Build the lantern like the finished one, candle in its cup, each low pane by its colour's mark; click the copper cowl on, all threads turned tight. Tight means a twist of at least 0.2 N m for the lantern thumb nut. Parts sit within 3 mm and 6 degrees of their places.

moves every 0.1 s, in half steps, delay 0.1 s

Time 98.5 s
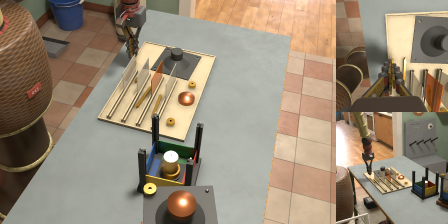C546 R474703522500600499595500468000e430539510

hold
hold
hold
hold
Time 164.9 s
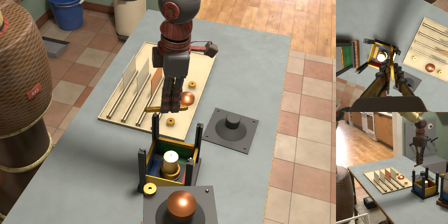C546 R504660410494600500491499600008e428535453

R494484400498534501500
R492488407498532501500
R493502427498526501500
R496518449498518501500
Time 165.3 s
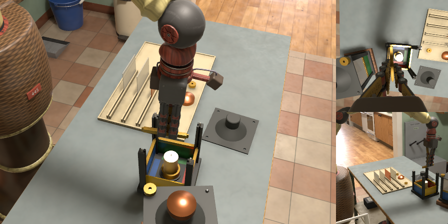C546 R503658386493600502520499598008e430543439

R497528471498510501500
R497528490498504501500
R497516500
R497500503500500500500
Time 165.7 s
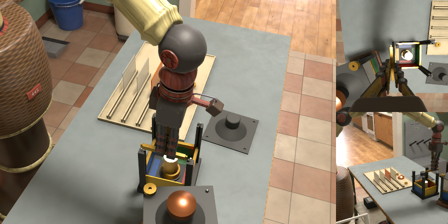C546 R503664380492600502526500597008e432548436

R497494503
hold
R500498503
R503502516
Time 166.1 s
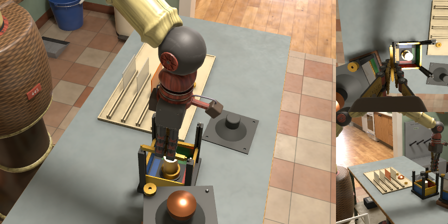C546 R502664380492600502526500597008e432548436

R505506527500500503500
R504506523
R503506513
R498512504
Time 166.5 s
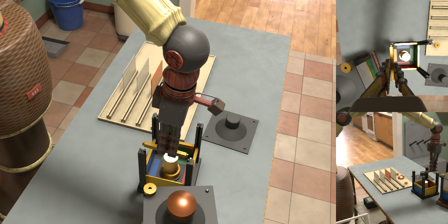C546 R504666384490599502526501597008e433549438

R496518501
R494518500
R497516500
R498510501500500497500
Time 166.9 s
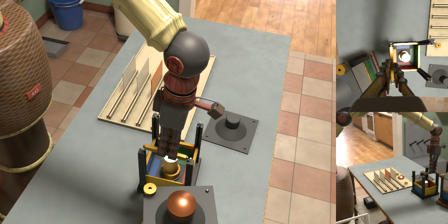C546 R504670384490599502526500597008e434550437

R498506501499500493500
R497508500495500488500
R494512502497500487500
R494506502498500491500
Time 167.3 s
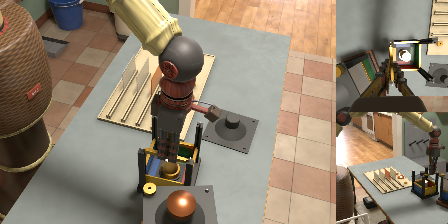C546 R504674384496600501526500597008e432549437

hold
hold
R497512503
R497528503
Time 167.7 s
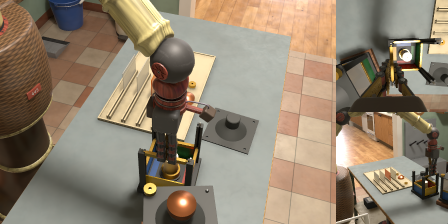C546 R503674384498600500526500597008e432549437

R497546500
R497556500
R497560500
R498554501
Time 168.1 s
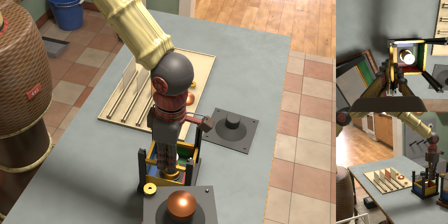C546 R503686384498600500526500597008e435555435

R497542503
R496528501
R497518500
R497512500500500500511
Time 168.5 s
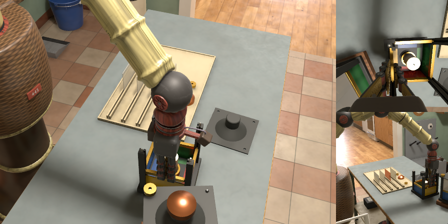C546 R503695384499600500526500597008e437560434

R498506501
hold
hold
hold
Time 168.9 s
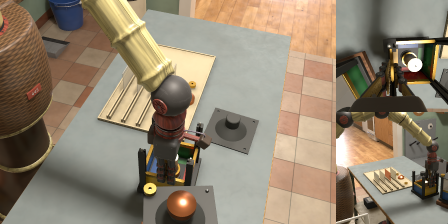C546 R503696385499600500526500597010e437561433

hold
hold
hold
R496496501
R496494501
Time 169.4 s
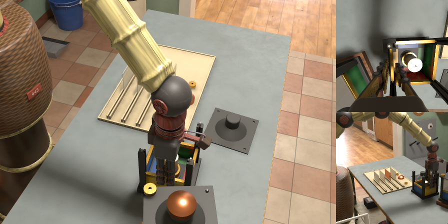C546 R503696385498600500526500597019e437561433

R498480501
R498462501
R498438501
R498420501
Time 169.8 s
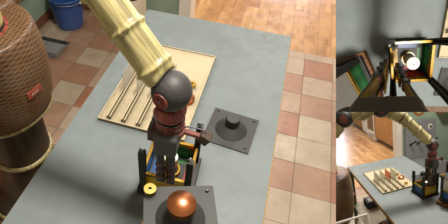C546 R503691385498600500526500597019e436558434

R501404502500498500500
R507398505
R519396507500496500500
R532402510500492500500
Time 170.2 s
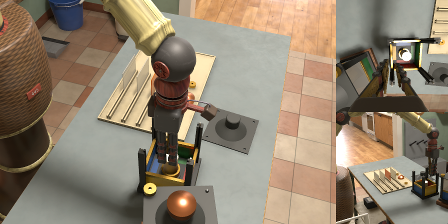C546 R505671385499600500525500597019e432548438

R547418512500488500500
R557436514500488500500
R553460515501488502500
R544478512502490499500
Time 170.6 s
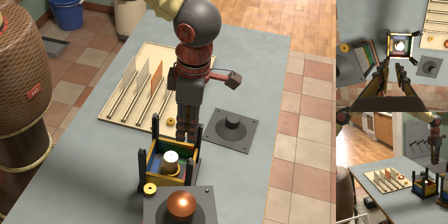C546 R516655388499600500517501599019e433545441

R531488508502492499500
R525492508499494498500
R535496510499492498500
R551502514502488499500
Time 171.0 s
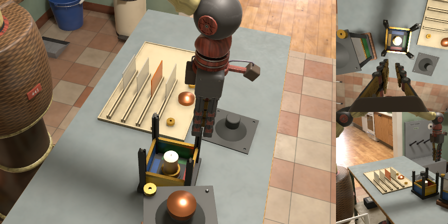C546 R525653390499600499510501599019e439550442

R558524516502486499500
R557544514499488498500
R539558512499492498500
R521560506500494497500
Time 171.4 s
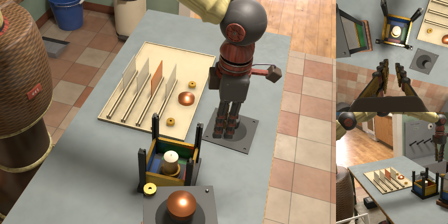C546 R537662393499600500501500600019e448563442

R505548503
R498532501
R497514500
hold
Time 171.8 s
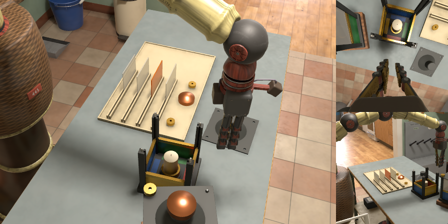C546 R538671393500600500500500600019e449567441

hold
hold
R496482501500496500500
R495464504500490500500
R490444513500482500500
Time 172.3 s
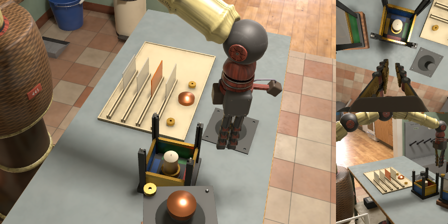C546 R538668393500600500497500600019e449566442

R487438527500474500500
R479448549500470500500
R472468569500468500500
R468492585500466500500
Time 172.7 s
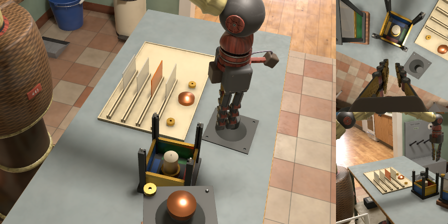C546 R534658403500600500475500597019e444553448

R467508597500468500500
R464518602501468502500
R462518601501470502500
R461518599501470502500
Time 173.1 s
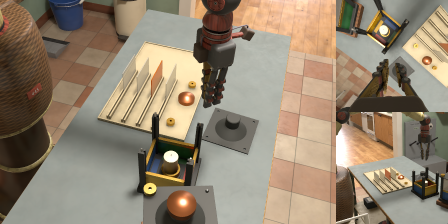C546 R527661425500600499453501588019e439542459

R462518601500470500500
R462518601500470500500
R462518601501470502500
R462518601501468502500
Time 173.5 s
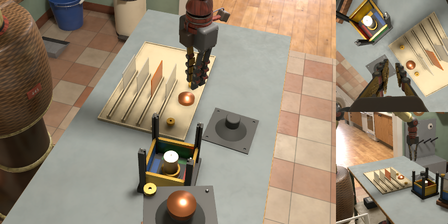C546 R520666447500600499434501575019e435536470

R462518601503468500500
R464518599503470500500
R463520598501470502500
R464526596500468500500
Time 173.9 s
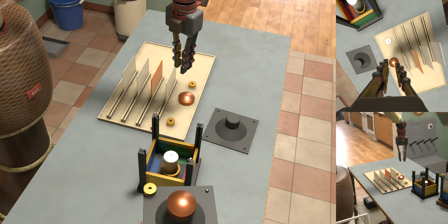C546 R512671469500600499418500557019e432533480

R468534588502468499500
R476546565503470500500
R484558540501474502500
R492554518501480502500
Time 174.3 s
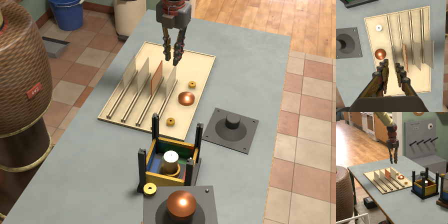C546 R507681484500600499407500538019e434536487

R494536505502488499500
R496514501502494499500
hold
R497494500
